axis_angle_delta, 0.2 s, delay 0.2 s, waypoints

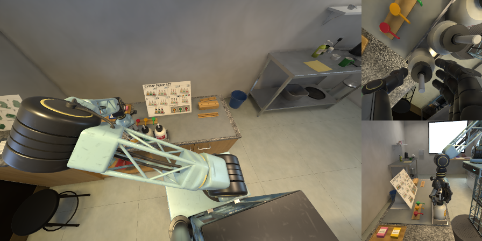R 550 426 168, 0 0 -100, -87 -49 0, 69, tips 0 -46 176, 30 40 177, 0 46 178, -30 40 177. Base. Camera 10 185 941, 56 -15 -81, -26 -97 0

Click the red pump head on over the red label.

position: 0.0 -0.1 0.8; rotation: -0.13 0.31 0.94 0.3; gripper: 6.4; thumb: 0.0 0.0 0.0; index: 0.0 0.1 0.0; middle: 0.0 -0.3 0.0; ring: 0.0 0.2 0.0
base: 0.0 0.0 0.0
